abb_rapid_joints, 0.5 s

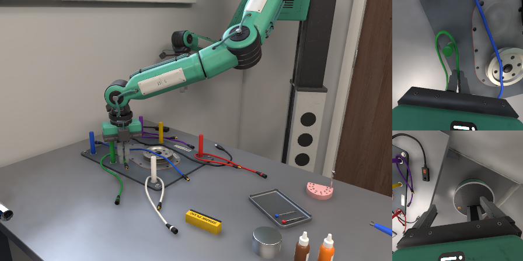R joints 23 7 -56 97 30 -99 60, 423 56 150, -6 14 -99, 0 -99 -14, 110. L joints 24 46 -32 57 56 -70 -69, 549 572 45, 0 -1 -100, -90 -44 1, 5. Torso joints 887. Camera 262 1478 500, 7 -93 -36, -100 -8 2
T_ROB_R: MoveAbsJ [23.0,6.8,-55.6,97.3,30.4,-99.0,59.6], vmax, fine, tool0;
T_ROB_R: g_MoveTo 110.0;
T_ROB_L: MoveAbsJ [24.5,45.7,-31.9,57.2,55.8,-70.3,-68.8], vmax, fine, tool0;
T_ROB_L: g_MoveTo 5.1;
Set_torso [886.6];

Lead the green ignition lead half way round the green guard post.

T_ROB_R: MoveAbsJ [23.0,6.9,-55.6,97.4,30.5,-99.0,59.6], vmax, fine, tool0;
T_ROB_L: MoveAbsJ [26.4,44.5,-28.9,45.8,56.5,-67.3,-64.5], vmax, fine, tool0;
T_ROB_L: g_MoveTo 0.2;
